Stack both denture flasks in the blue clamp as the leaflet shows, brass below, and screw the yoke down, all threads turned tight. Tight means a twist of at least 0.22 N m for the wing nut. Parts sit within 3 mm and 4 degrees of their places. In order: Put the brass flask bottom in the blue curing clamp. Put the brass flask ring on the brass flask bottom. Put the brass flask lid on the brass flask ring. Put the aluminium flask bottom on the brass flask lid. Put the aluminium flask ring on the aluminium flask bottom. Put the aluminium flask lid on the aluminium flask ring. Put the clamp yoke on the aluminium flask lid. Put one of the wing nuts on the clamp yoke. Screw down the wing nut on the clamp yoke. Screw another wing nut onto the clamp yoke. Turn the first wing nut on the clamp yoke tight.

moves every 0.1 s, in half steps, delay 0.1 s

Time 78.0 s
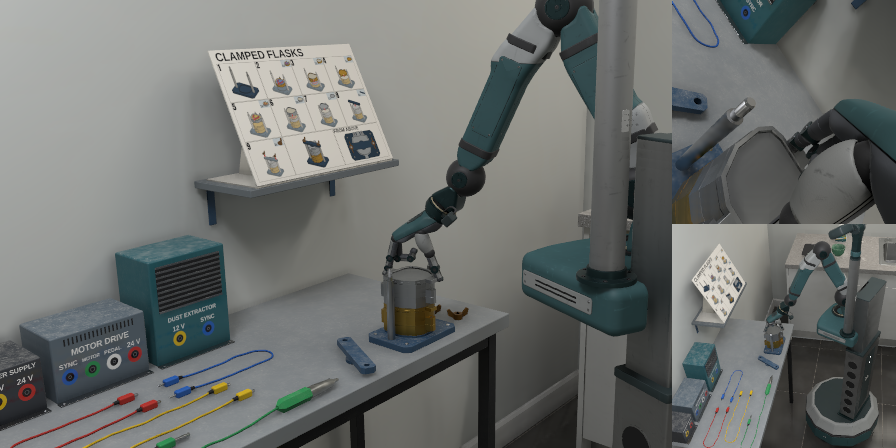C514 R535624627502600506410499543070t515487623i516602625m506544573e600495593

R500478500m500500501
R500492500
hold
hold
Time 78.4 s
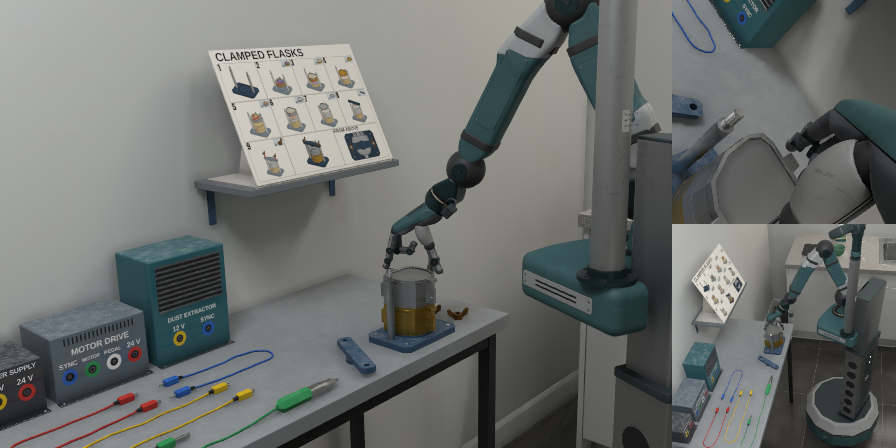C514 R535620627501600506410499543070t515487623i516602625m506544574e603494591

R487480484504490500500t500508501i500492500
R471462466509476499500t500512501i500489500
R451456447514464497500t500515501i500489500
R439464433519454497500t500513500i500489499
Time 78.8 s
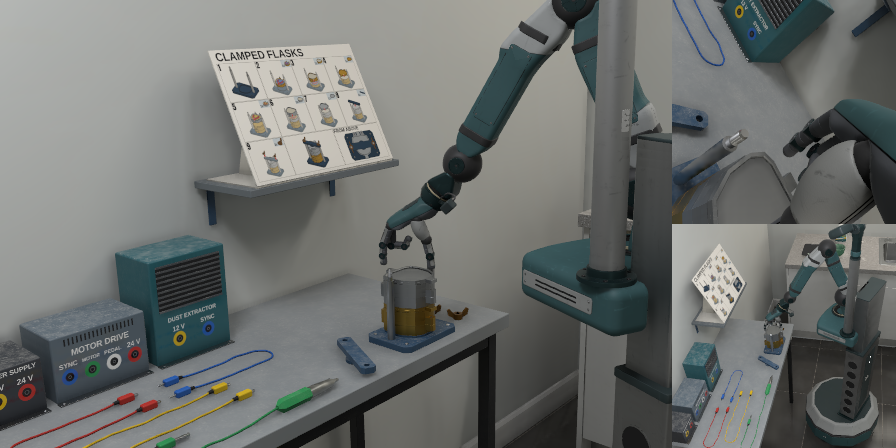C514 R531615623501599510406498533056t515497624i516592625m506544574e605493589

R433476428520452498500t500513500i500488500
R435494427520454500500t500513500i500489500
R447528436517460501500t500505500
R455562446514468502500t500503500
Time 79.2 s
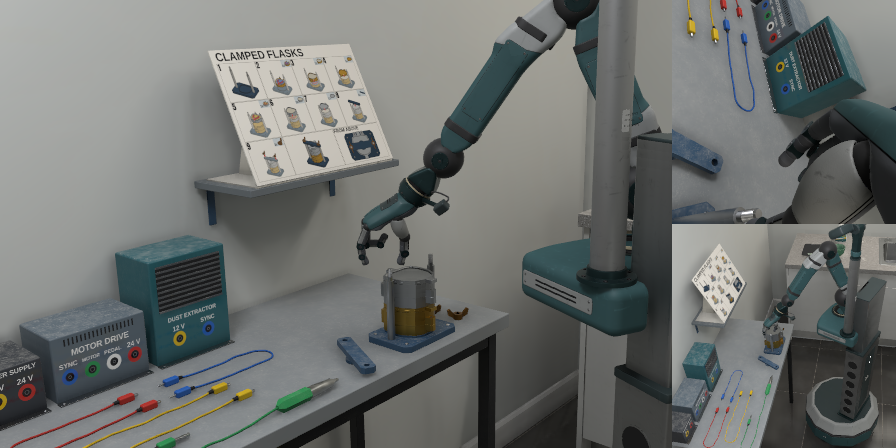C514 R519611612498597523400497504036t515511624i516580625m506544574e603493585

R463590454511474500500t500503500
R466602457511476500500
R468606458510476502500t500504500i500494500m500500499
R469602461510478502500t500499500i499500500m499500500
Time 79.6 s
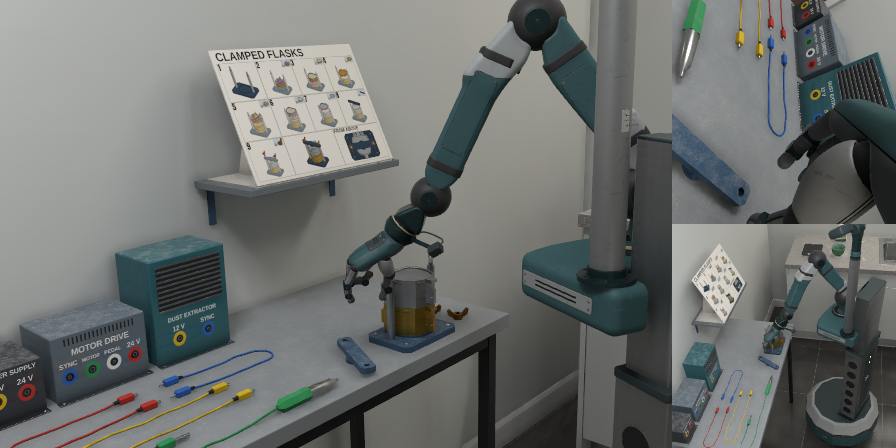C514 R511627603493595531401498483030t515515624i516578625m506544574e587501586

R475588468508482501500t500501500m500500501
R480568474506486502500t500499500m500500501
R489536485t500501500i500501500
hold
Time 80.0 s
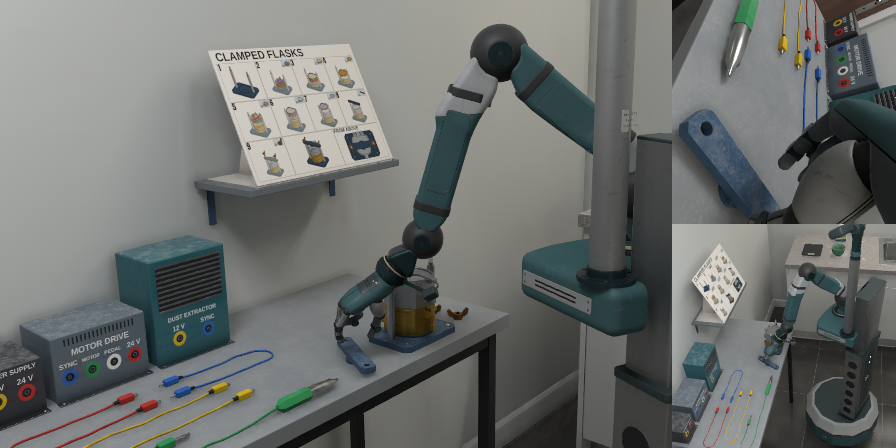C514 R505645597488593536404499471029t515516624i515577625m506544575e571513585

R501500498
R502500501500500500500
R500502500
R500514500
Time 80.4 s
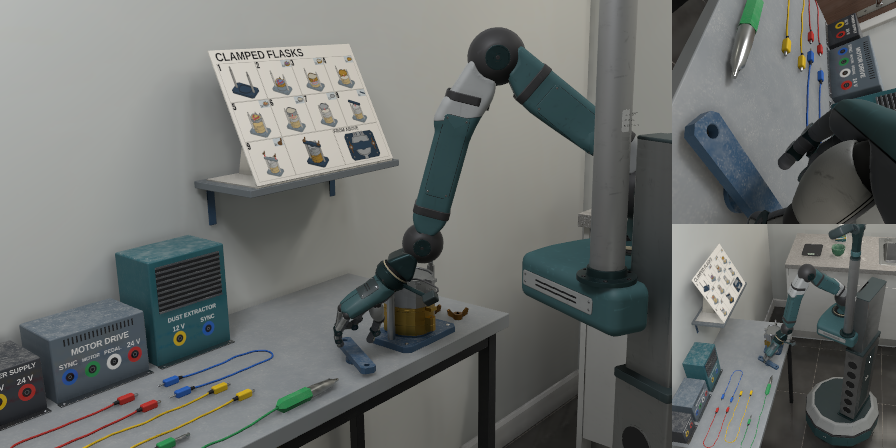C514 R504647597487592536405499470029t515517624i515577625m506544575e569515585

R500526500
R500532500
R502528501
R502516501
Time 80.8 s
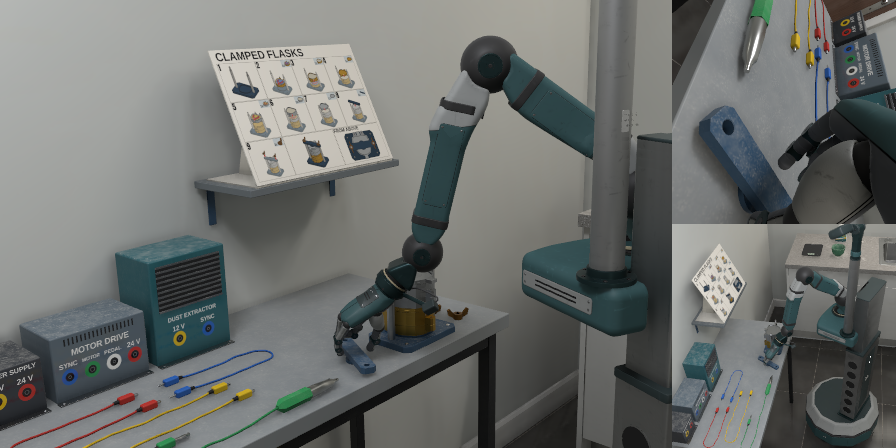C514 R504652597487593536405499470029t515517624i515577625m506544575e566518586

hold
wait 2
Rt500505500i500495500
hold
Rt500505500i500495500
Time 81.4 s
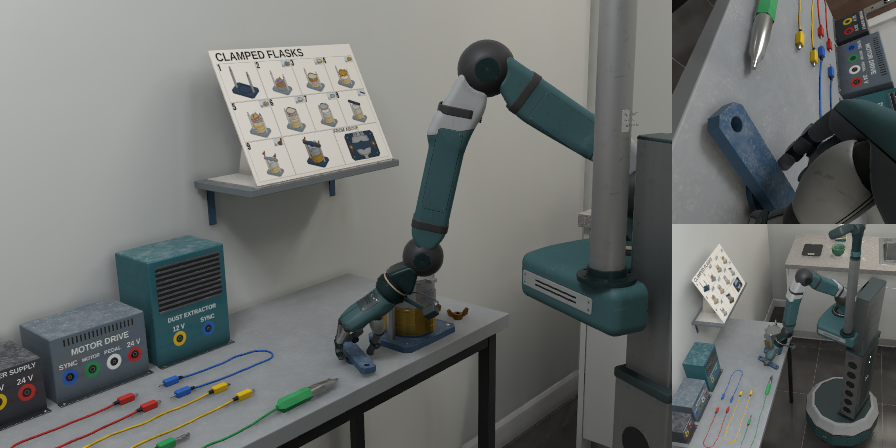C514 R504653597487592536405499470027t515517624i515576625m506544575e565520586

Rt500504500i500495500
Rt500504500i500495500
Rt500504500i500495500
Rt500504500i500495500
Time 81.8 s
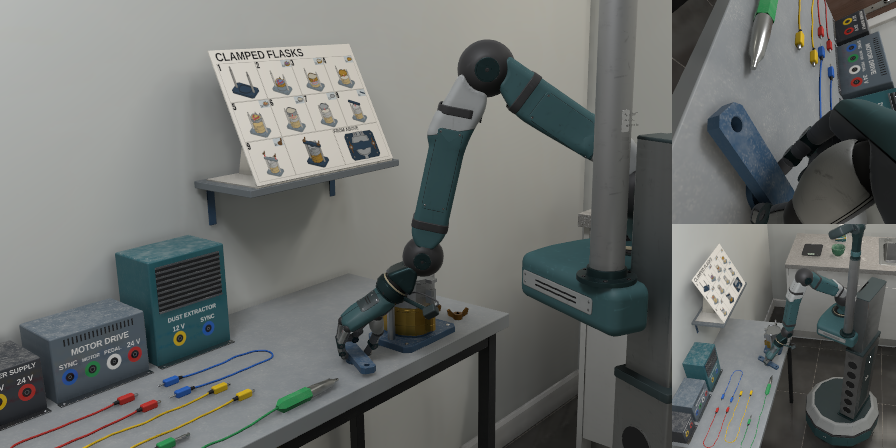C514 R504653597487592536405499470018t515524624i515569625m506544575e565520586

Rt500504500i499500500
Rt500502500
Rt500503499i501494499m500500499
Rt500507498i501489498m500500497
Rt500510497i502486496
R500500500496506500500i502488497m500500497
R499498502486516496500t501511498i502488497m500500497
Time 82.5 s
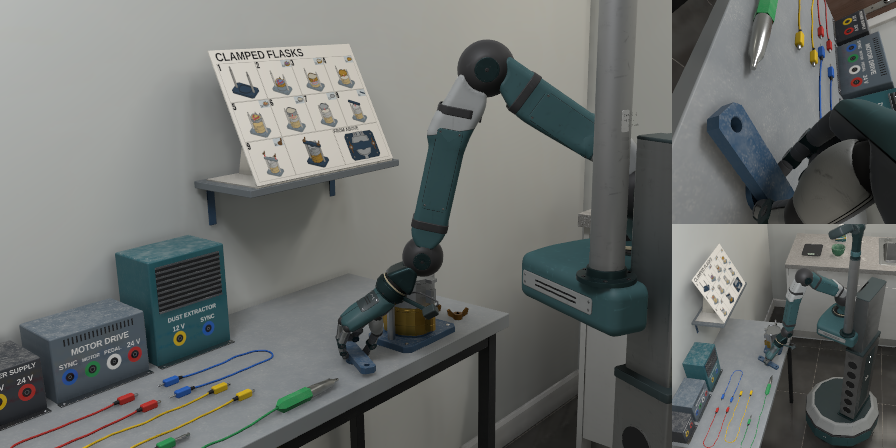C514 R504653597487592536405499470014t515527624i515567625m506544572e565520586

R498498504476528494500m500500497
R498498506470538494500m500500497
R497498507465544496500
R499498508466546499500t502512497m500500497
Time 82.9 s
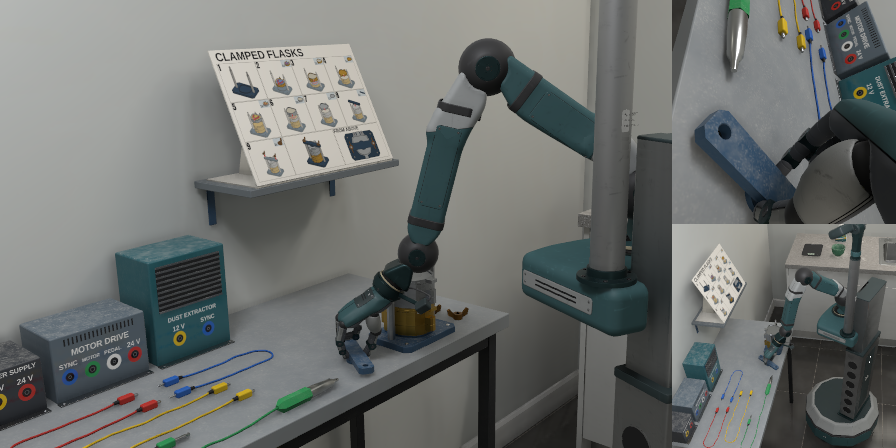C514 R504653597494596526401498483014t514526624i516566625m506544569e566519587

R500498506466546503500
R501500507467546506500m500500497
R501500507466548508500
R503500508467546510500t503511497m500501498
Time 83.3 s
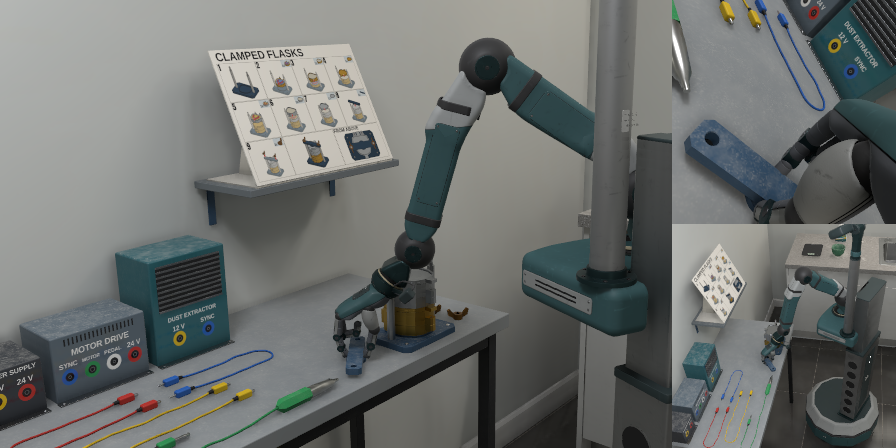C514 R504653597498600500402498520013t514527624i516566625m506544565e566519589

R504500506469542511500
R505500504476536511500
R503500503484524508500
hold
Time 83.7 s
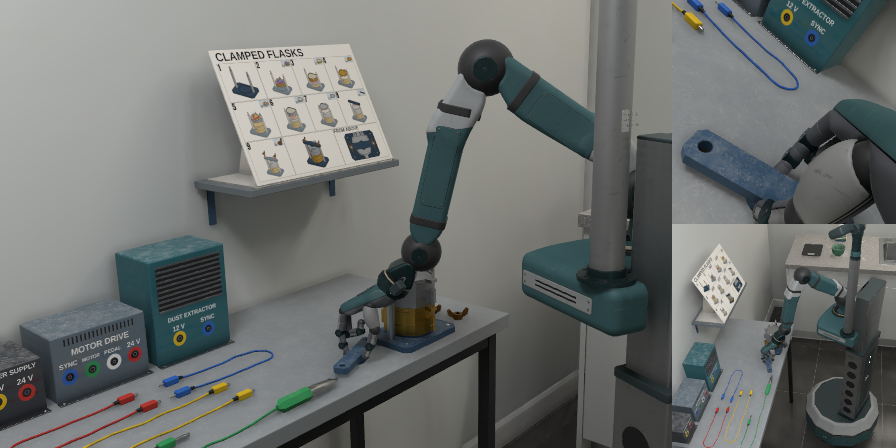C514 R504653597487597481413498549014t515526624i516566625m506545564e566520590

R502500501497504501500
hold
R500500500500500500500
Rt502518495i502483495
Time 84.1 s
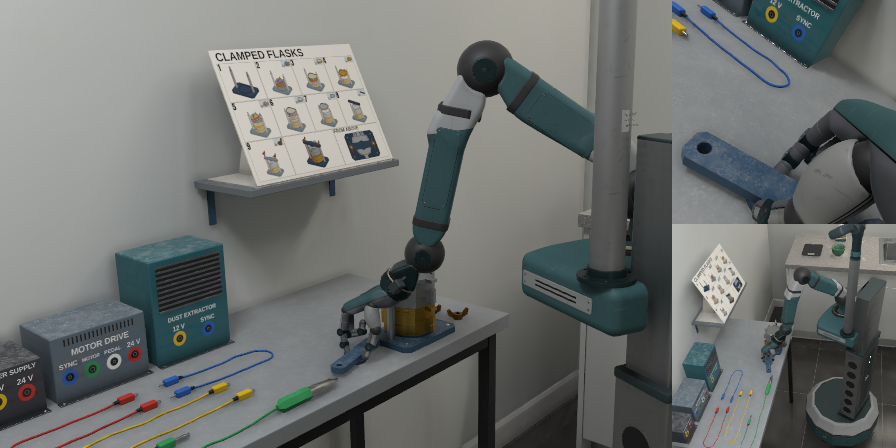C514 R505653597484596478415498553014t516526624i516566625m506545564e566520591

Rt502524492i503478492
Rt502525492
Rm500500499
hold
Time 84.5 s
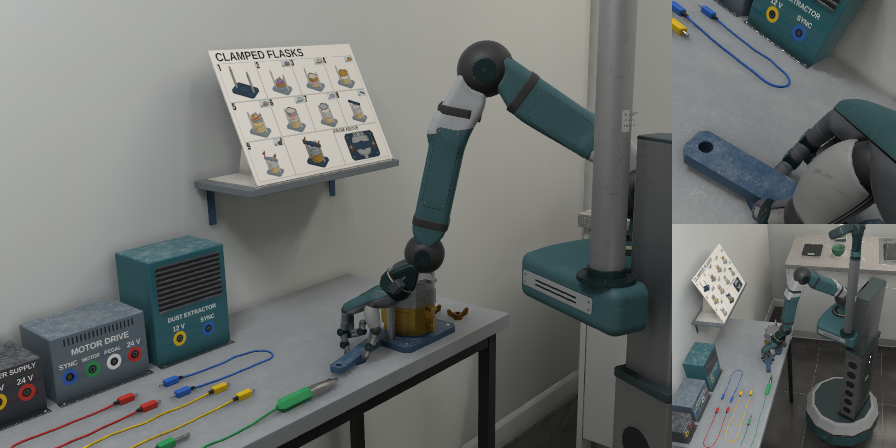C514 R504653597484596478415498553014t516526624i515565625m506545563e566520591

hold
R502472501
R502442501
R503412503
R505396504
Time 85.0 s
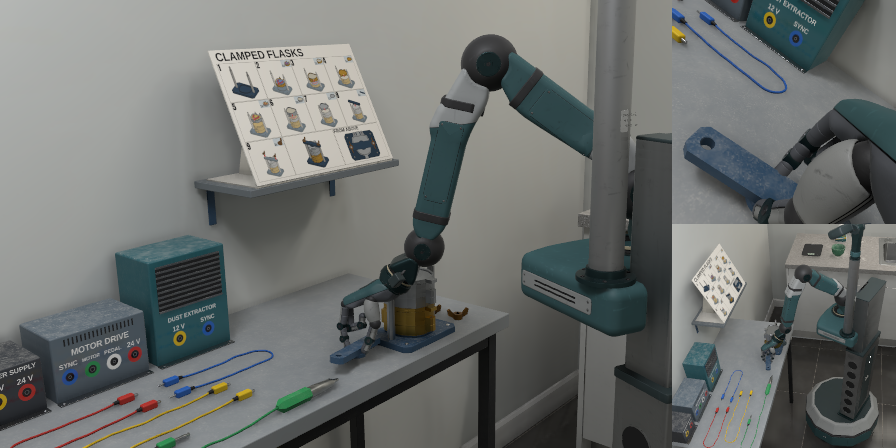C514 R505648598485596478415498553013t516527624i515565625m506545563e569516590

R505388504
R505390504500500500500
R507394505500502500500
R508400508
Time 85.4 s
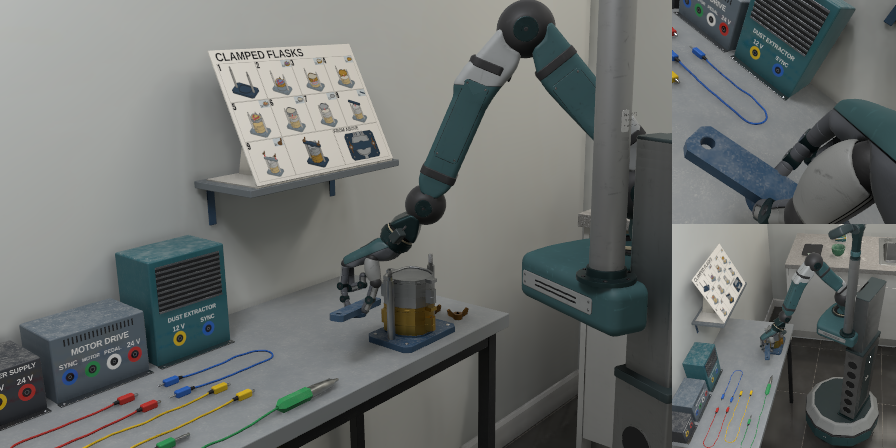C514 R506627598484596479416498553013t516527624i515565625m506545563e584502587

R518422519501504498500
R532446531501506498500
R551466550503510497500
R564476564503512497500
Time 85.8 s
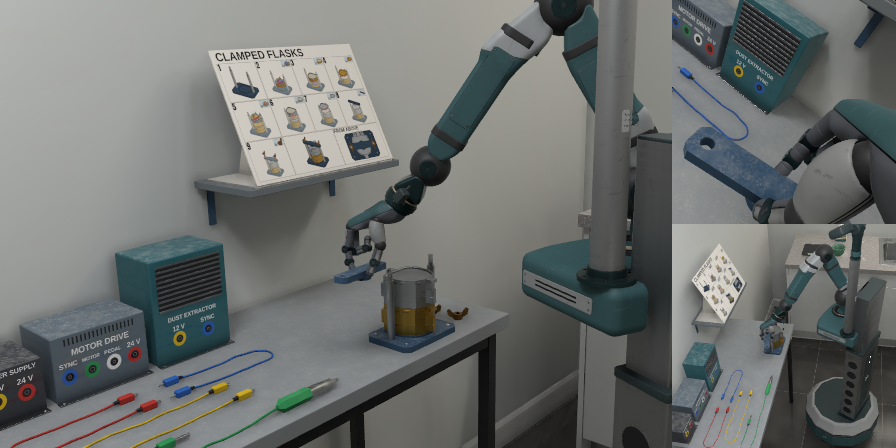C514 R509611602484597479417498556013t516527624i515565625m506545563e599495585

R572484572503516497500
R575490575503518497500
R572496576503518497500
R569502573504516495500
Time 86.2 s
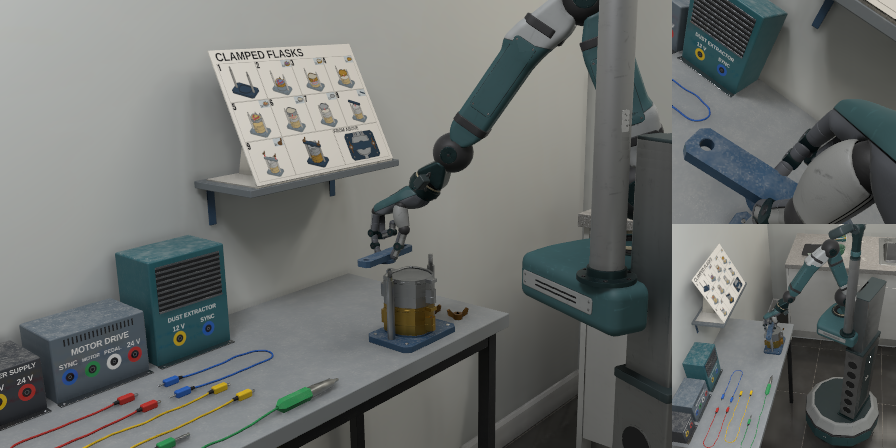C514 R523608615484597483424498564013t516527624i515565625m506545563e609491585

R553512555503512497500
R535520536503508499500
R517516520
R507506509501502498500
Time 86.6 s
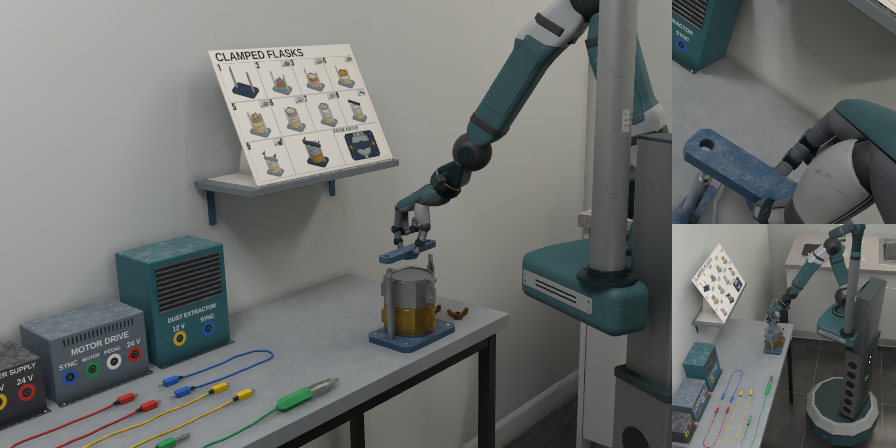C514 R534610626484598487430498571013t516527624i515565625m506545563e612491587

hold
R502496501
hold
hold
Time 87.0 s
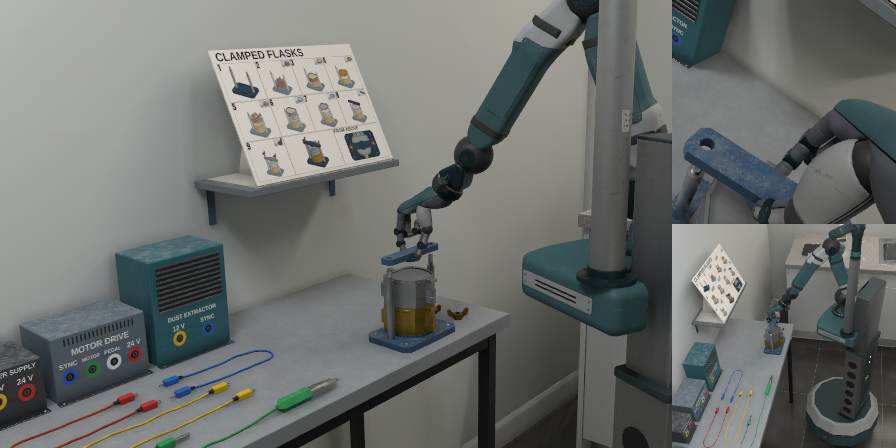C514 R535611627485598487430498572013t516527624i515565625m506545563e611491588

R500500500
R500504500
R500508500
R501510498
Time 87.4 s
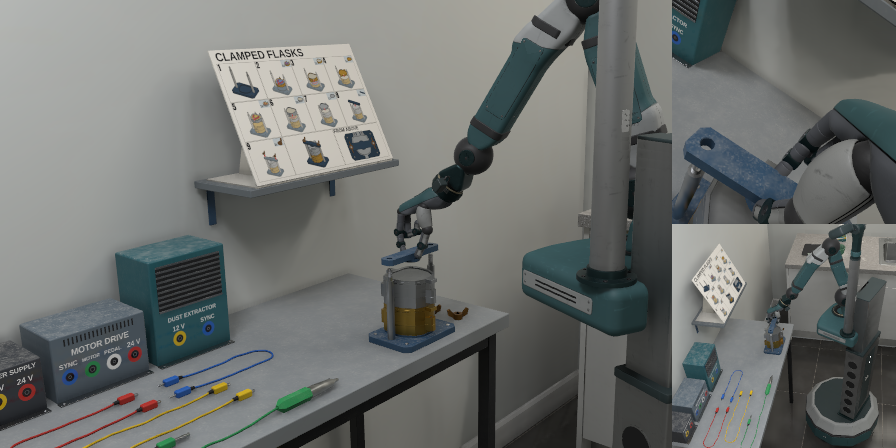C514 R535611627485598487430498572013t516527624i515565625m506545563e611491588

R501510498499500502500
R503508499
R502508501
R500508500500500500500
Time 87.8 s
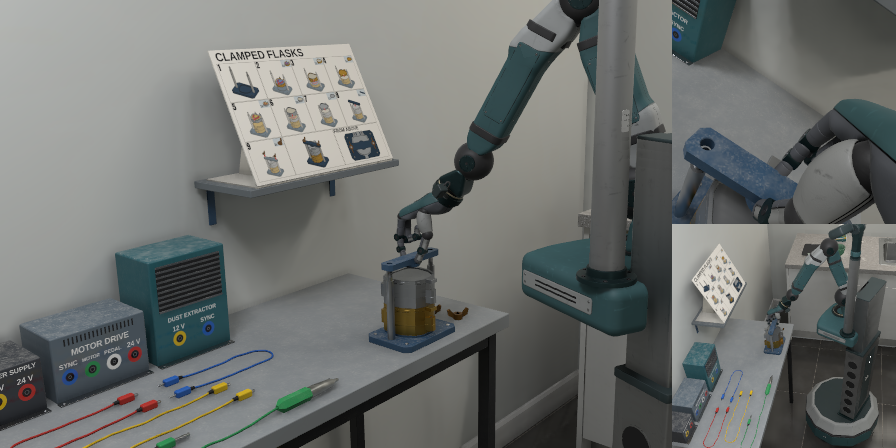C514 R535614627484598487431498572013t516527624i515565625m506545563e609492589

R500510500
R500510500
R502508501
R502508501
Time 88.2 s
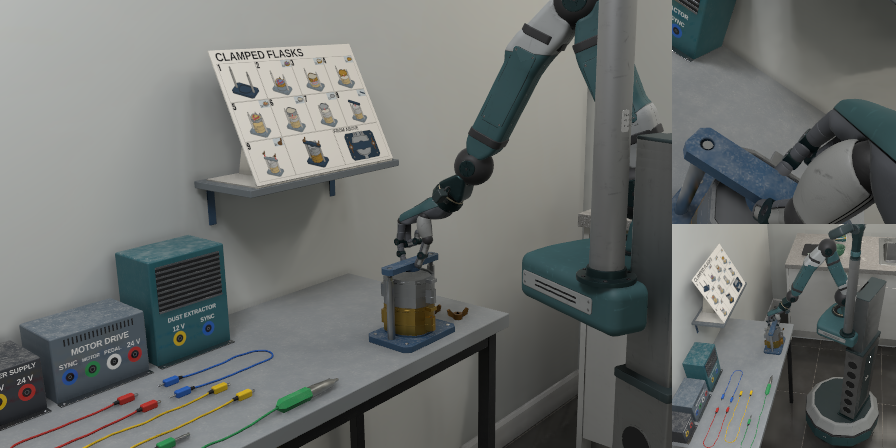C514 R535617627484598487431498572013t516527624i515565625m506545563e607493590

R500510500
R500510500
R500508500
R502506501
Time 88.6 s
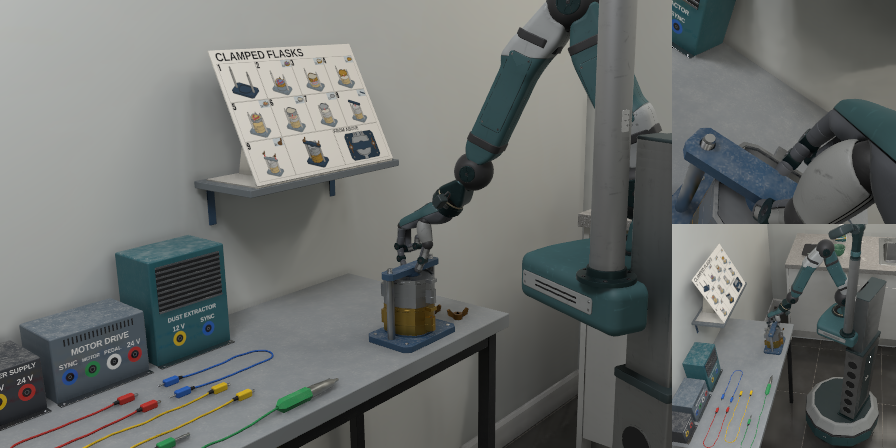C514 R535619627484598487431498572013t516527624i515565625m506545563e604494592

hold
R500502500
hold
hold
R500498500
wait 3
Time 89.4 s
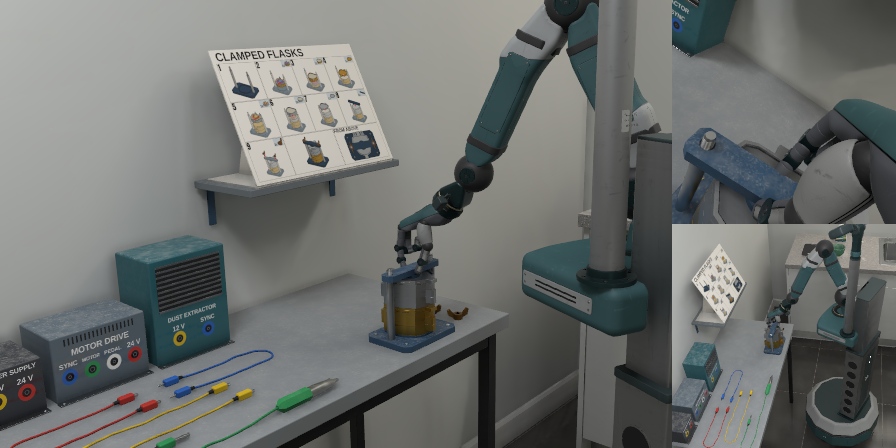C514 R535620627484598487431498572014t515526624i515566625m506545563e604494592

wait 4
R500500500t501520494i503482494
Rt500508498i501493498
Rt500499500i500501500
Rt500497500i500503500
Rt500495500i500504500
Rt500490500i500511500m500499505
Rt500492500i500509500m500498507
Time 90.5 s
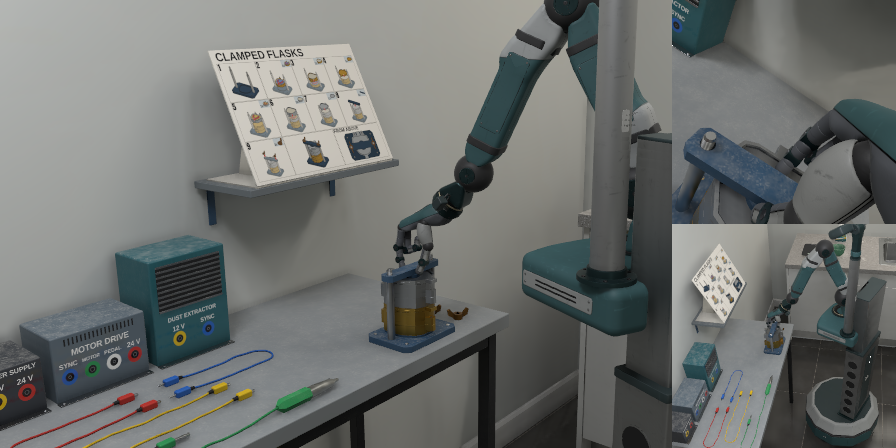C514 R535620627484598487431498572020t515522624i515570625m506545563e604494592

Rt500495500m500499509
Rt500499500i500501500m500500506
Rm500501504
hold
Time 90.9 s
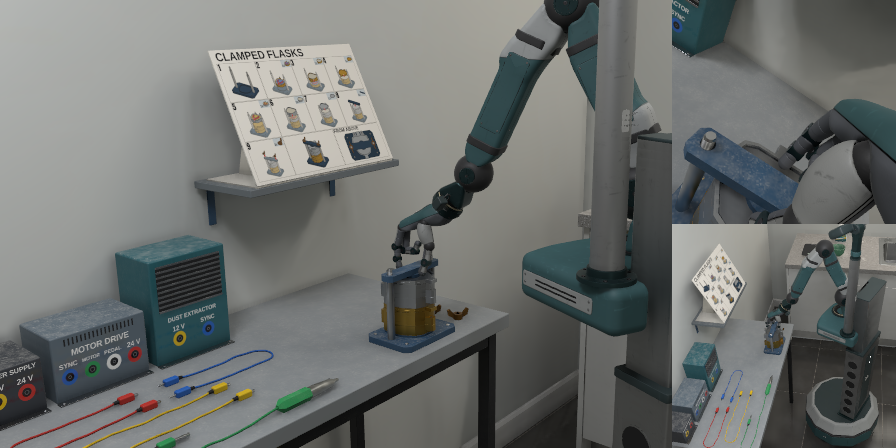C514 R535620627484598487431498572029t515516624i515578625m506543572e604494592

hold
R502476501t500505500i500495500m500500501
R504454502
R518448510499506502500t500505500i500495500
R534456523499512502500t500504500i501496500
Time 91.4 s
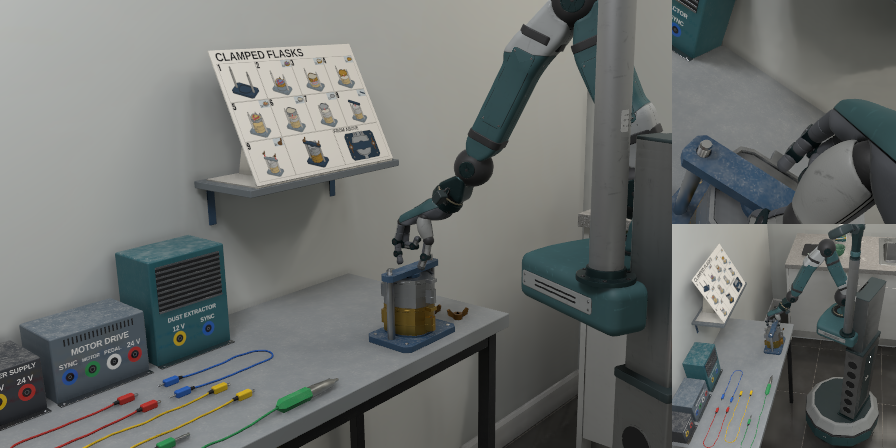C514 R535616627484598487431498572024t515519624i515574625m506544574e608492590

R555470540499520502500t501512498i502488498m500500498
R571482552497526501500t500503499i500496499m499500500
R575502553498526499500t499498500i499503500m500500501
R566524549497524497500
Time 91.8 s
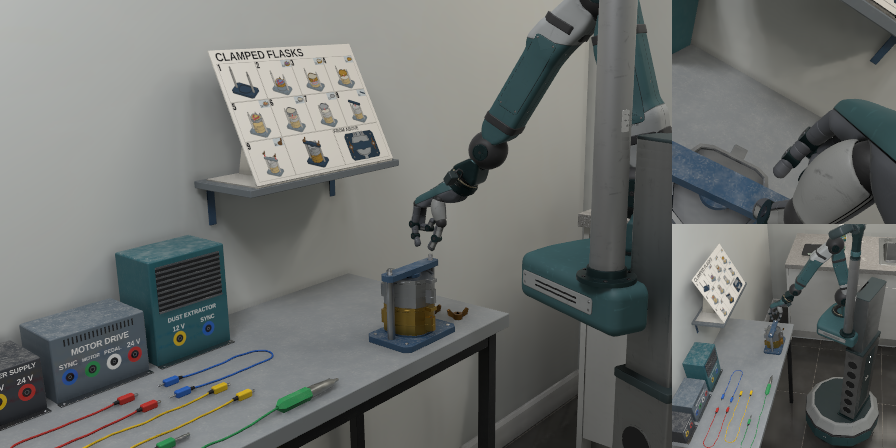C514 R545609634481598489441498580011t516528623i516565624m506544573e618489586

R552556541493520495500
R542582535492516492500
R537594531495514496500
R536596528498512499500
